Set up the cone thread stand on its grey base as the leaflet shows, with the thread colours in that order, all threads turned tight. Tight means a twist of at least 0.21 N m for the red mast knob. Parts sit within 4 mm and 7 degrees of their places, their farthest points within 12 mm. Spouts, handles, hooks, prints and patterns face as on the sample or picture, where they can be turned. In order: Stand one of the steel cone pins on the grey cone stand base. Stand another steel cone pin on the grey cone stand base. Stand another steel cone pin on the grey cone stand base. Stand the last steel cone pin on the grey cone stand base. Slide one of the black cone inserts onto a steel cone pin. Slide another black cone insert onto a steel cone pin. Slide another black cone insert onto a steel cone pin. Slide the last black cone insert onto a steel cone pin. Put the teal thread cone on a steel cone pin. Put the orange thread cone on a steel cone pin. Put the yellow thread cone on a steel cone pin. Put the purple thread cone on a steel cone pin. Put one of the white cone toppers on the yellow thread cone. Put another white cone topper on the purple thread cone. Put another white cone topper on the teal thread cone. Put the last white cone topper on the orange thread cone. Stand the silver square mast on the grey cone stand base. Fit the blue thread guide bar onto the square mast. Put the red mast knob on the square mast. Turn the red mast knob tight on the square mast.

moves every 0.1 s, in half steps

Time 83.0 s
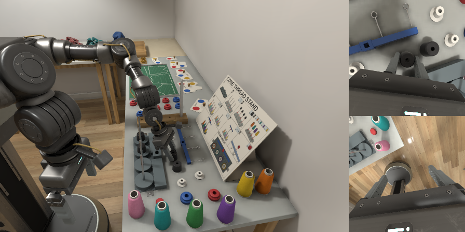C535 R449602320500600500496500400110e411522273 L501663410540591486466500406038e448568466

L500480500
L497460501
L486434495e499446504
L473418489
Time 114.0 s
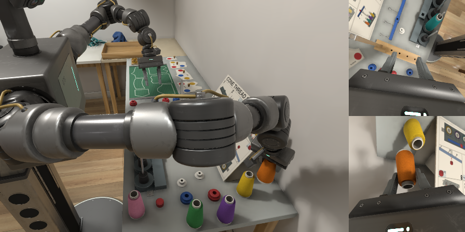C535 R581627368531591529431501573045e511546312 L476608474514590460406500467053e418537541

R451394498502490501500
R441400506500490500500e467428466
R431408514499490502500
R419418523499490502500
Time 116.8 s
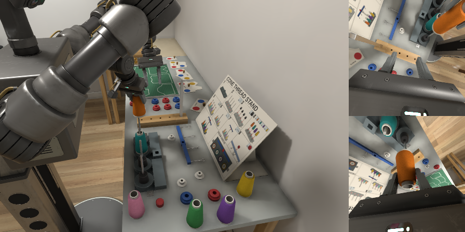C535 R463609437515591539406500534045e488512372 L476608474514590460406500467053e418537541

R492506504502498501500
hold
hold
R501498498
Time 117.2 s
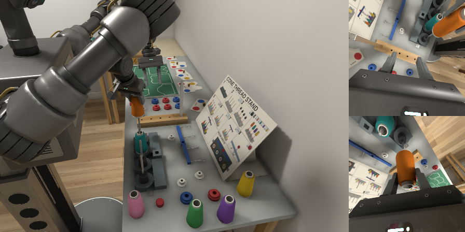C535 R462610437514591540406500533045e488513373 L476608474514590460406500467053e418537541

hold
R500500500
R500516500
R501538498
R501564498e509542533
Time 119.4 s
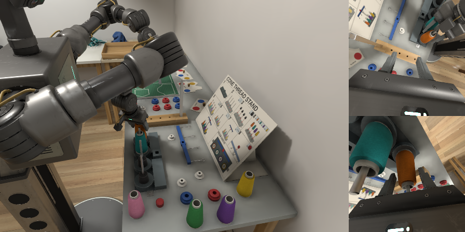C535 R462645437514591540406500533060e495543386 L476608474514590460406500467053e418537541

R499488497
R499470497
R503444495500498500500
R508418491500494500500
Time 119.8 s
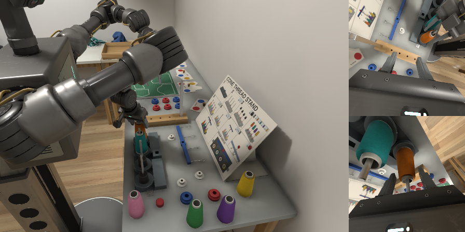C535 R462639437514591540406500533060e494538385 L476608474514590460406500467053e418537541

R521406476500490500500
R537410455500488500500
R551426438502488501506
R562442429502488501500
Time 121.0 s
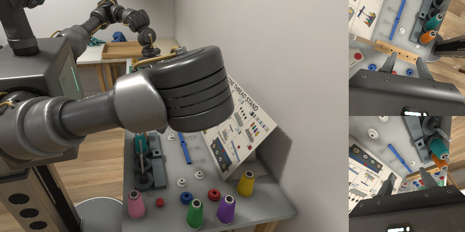C535 R502616399503591542400500509066e507532312 L476608474514590460406500467053e418537541

R594514436500488500500e489524430
R596516439501488498500
R597520442498488499500
R598522448498488499500
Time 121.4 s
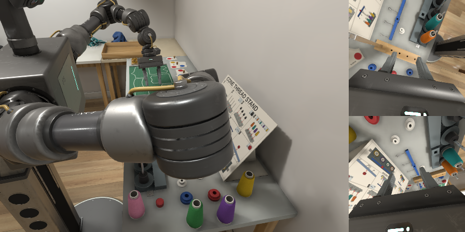C535 R522619387500591542400500500066e505537300 L476608474514590460406500467053e418537541

R598524451500488500500
R599526453501488498500
R601528454499488497500
R603530458498488499500
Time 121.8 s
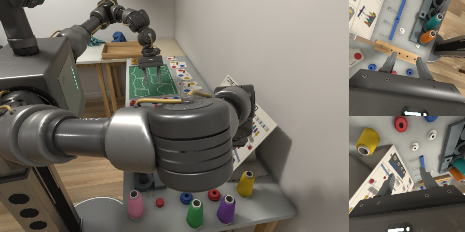C535 R542624377496591542400500491066e507542300 L476608474514591460406500467053e418537541

R601532462500490500500
R597534467500490500500
R584532472499490497500
R563526482499492497500
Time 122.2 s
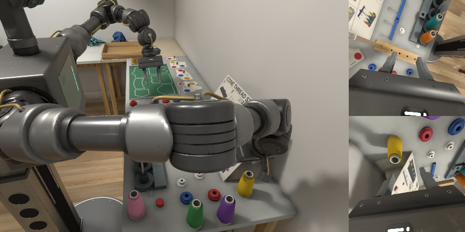C535 R561631370493591542401499484066e511547311 L476608474514591460406500467053e418537541

R538518490
R518508495
hold
hold
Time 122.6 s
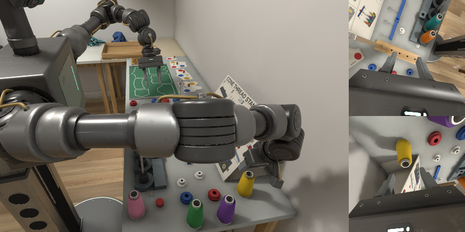C535 R566633369492591542402500482066e513550316 L476608474514590460406500467053e418537541

hold
R499518502
R499540502
R500564500
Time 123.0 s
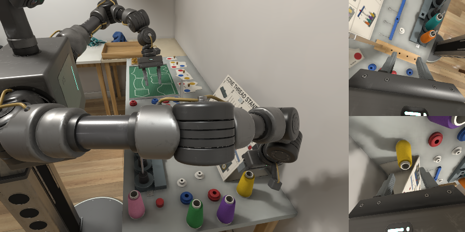C535 R566637369493591542402500482066e513552316 L476608474514590460406500467053e418537541

R500572500
R500564500
R500544500
R500522500
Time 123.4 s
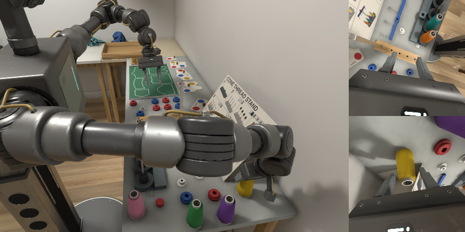C535 R566649369492591542402500482066e514560318 L476608474514591460406500467053e418537541

hold
hold
R500500500500500500460
R500500500500500500460
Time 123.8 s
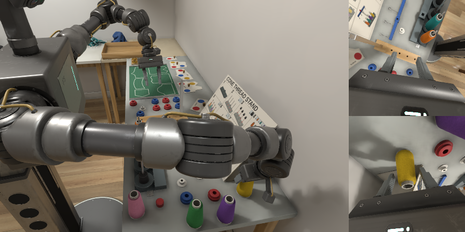C535 R566650369493591542402500482062e514561318 L476608474514590460406500467053e418537541

R500500500500498500460
R500498500500500500460
R500496500500500500490
R500480500500500500490
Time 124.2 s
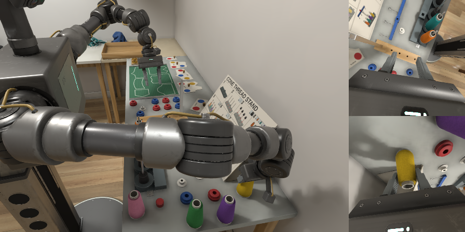C535 R566650369492591542402500482045e514561318 L476608474514590460406500467053e418537541

R495460497500498500490
R474440492500486500500
R444432486500472500500e486448459
R420430482500464500500
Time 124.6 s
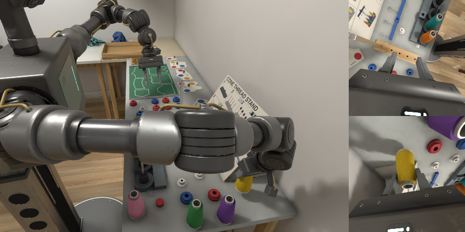C535 R561640368489591541404500473045e513553313 L476608474514590460406500467053e418537541

R405436480500460500500
R397444481501460503500
R392448485501458503500
R390450491499458502500
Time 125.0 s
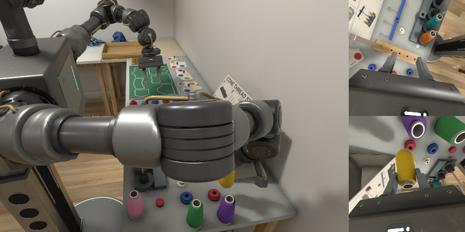C535 R542628364479591536415501448045e507541302 L476608474514590460406500467053e418537541

R391452494499458502500
R389454500499460502500
R390456503501460503500
R390458510501458503500
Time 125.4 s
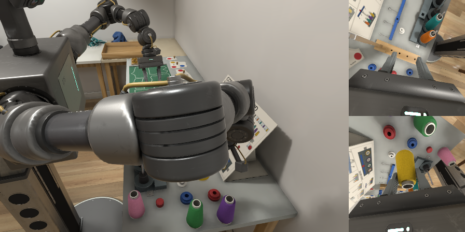C535 R520619363469591528432500426045e502533296 L476608474514590460406500467053e418537541

R389458514502458501500
R390462520500458500500
R391464523499460502500
R391468530499460502500e497464534
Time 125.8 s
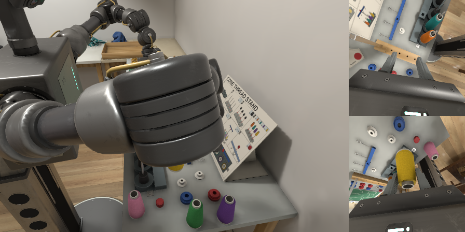C535 R498611367463591519456500410045e500526297 L476608474514591460406500467053e418537541

R393472537499460502500e500464546
R398480540501460503500e505470557
R404488542501462503500
R426504535502470501500
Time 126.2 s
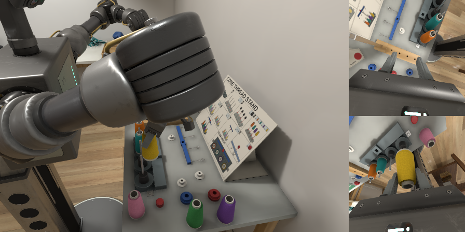C535 R477607374459591507482500402045e500520308 L476608474514591460406500467053e418537541

R451516523502478501500
R475514512
hold
R499500502500498500500
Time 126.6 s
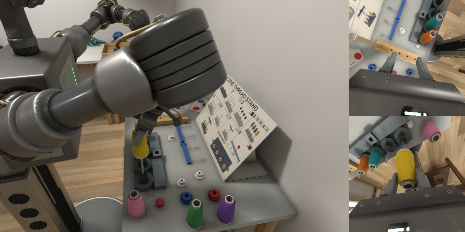C535 R471609377458591504492500400045e502521314 L476608474514591460406500467053e418537541

hold
hold
R500518500
R499540497
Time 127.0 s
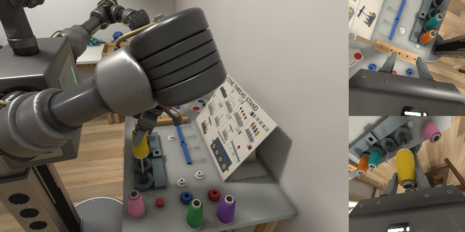C535 R471611377458591503493500400045e503521315 L476608474514590460406500467053e418537541

R499564497
R500580500e528550523
R500590500e530560527
R500594500e528566526
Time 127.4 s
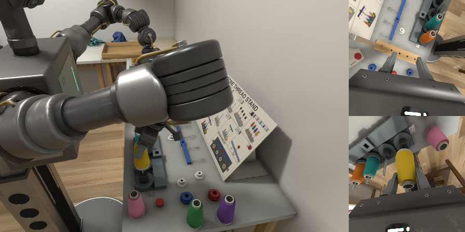C535 R471626377458590503493500400045e508532320 L476608474514591460406500467053e418537541

R500588500e526568522
R498580499e520562521
R498560499
R500540500
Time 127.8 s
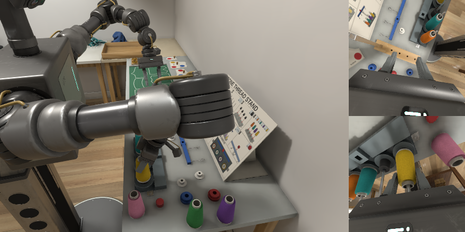C535 R470642377458591503493500400045e513544324 L476608474514591460406500467053e418538541

R502520501
hold
hold
hold
R500502500500502500515
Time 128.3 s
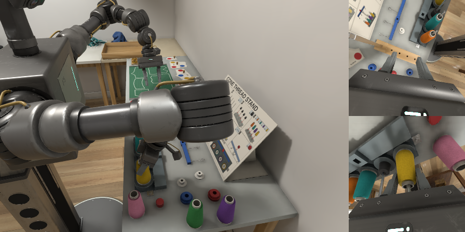C535 R470645377458591503493500400045e513546324 L476608474514590460406500467053e418538541

hold
hold
hold
R500496500
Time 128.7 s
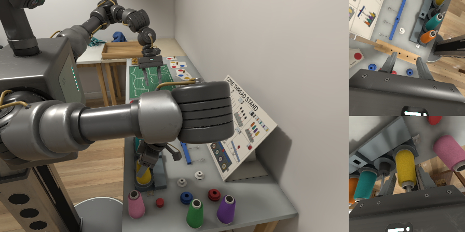C535 R471645377458590504492500400060e513547324 L476608474514590460406500467053e418538541

R498480499
R502460497
R521438490499510497500
R542428480499522494500
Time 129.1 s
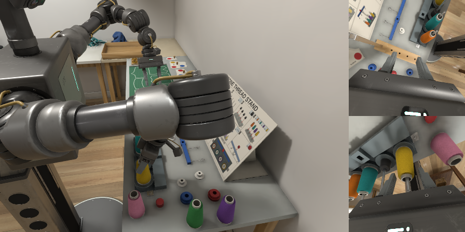C535 R472638376458591504489500401060e511541321 L476608474514590460406500467053e418538541

R569436469498528492500e470446427
R588454458497530493506e469460424
R601474454497530493500e474478432
R605484452497530493500e478492439
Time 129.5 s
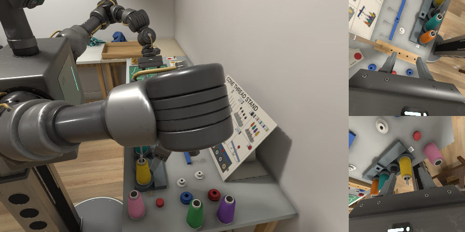C535 R489628369465593511469500405065e506533305 L476608474514590460406500467053e418538541

R606492451497530493500e482498454
R606500451497530493500e487504462
R606504451496530492500e494516469
R607506452496530492500e500526476
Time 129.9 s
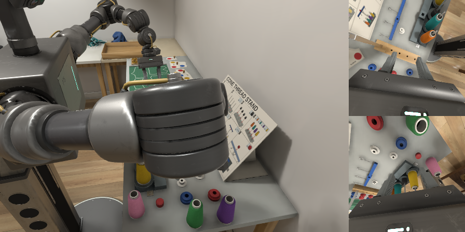C535 R510627359472594517450500413066e503534297 L476608474514590460406500467053e418537541

R608512450494530494500
R606516451494530494500
R602518453494530494500
R595520456494528494500
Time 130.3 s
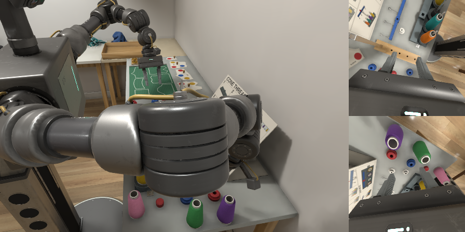C535 R532629349479596519433500426066e504538295 L476608474514590460406500467053e418537541

R575522464494522494500
R554522476496516495500
R528516487
R509506497498504499500
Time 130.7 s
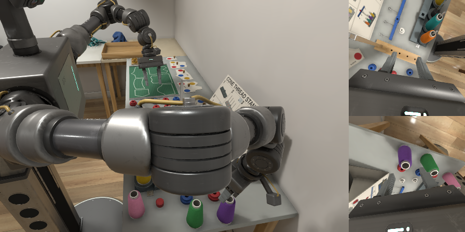C535 R543633344483597519424500435066e506541298 L476608474514591460406500467053e418537541

hold
hold
hold
R500518500
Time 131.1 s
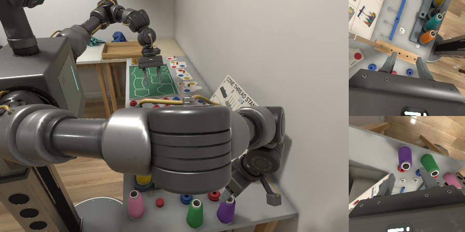C535 R543633344484597519424500435066e506541298 L476608474514590460406500467053e418537541

R499540502
R499562502
R502570501
R500562500
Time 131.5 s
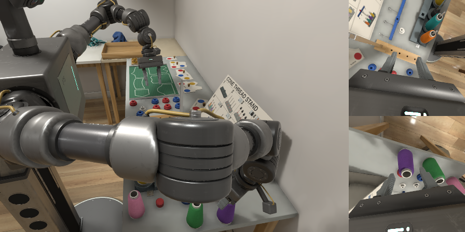C535 R543644344484597518424499435066e508548299 L476608474514590460406500467053e418537541

R500544500
R500522500501500498500
hold
hold
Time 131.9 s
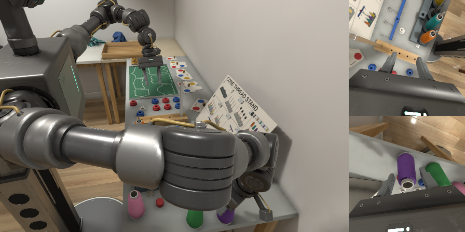C535 R543650344484597519424500435066e509552299 L476608474514590460406500467053e418537541

R500500500500500500460
R500500500500500500460
R500500500500500500460
R500498500500500500460
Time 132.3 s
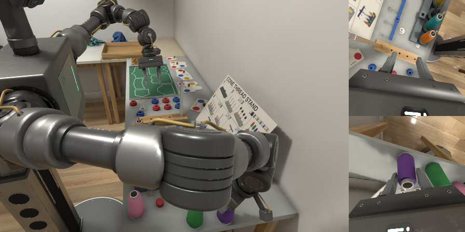C535 R543650344484597519424500435045e509552299 L476608474514590460406500467053e418537541

R500498500500500500460
R500498500500500500490
R500496500500500500490
R500480500500500500490
R496460502
